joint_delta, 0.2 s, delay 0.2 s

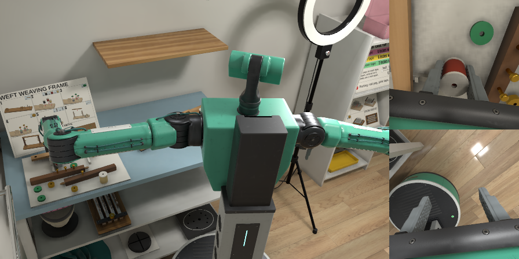R joints 0 80 -24 136 -115 81 -120, 336 -371 7, 0 0 -100, -16 -99 0, 76. L joints 82 109 -103 89 93 -69 -89, 276 777 32, 1 0 -100, -93 -37 -1, 34. Torso joints 578. Base. Camera -1032 308 1151, 81 -9 -58, -7 -100 5

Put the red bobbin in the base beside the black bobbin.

R502504503503506502501500 L490534610611486404635466 T496
